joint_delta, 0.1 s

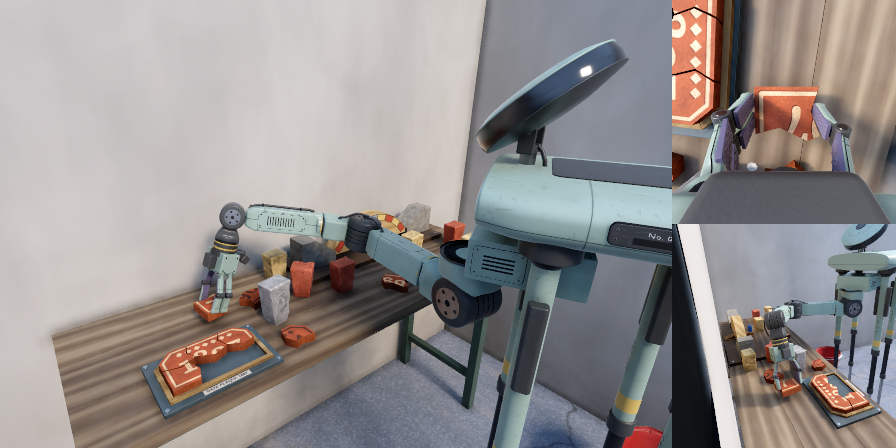R joints 34 93 -81 72 102 -82 -34, 871 105 67, 11 34 -93, 95 -30 0, 74. Torso joints 591. Base. Camera 147 793 657, 42 -84 -36, -89 -45 1

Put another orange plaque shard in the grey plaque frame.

R498495523536542438335491 B500500500
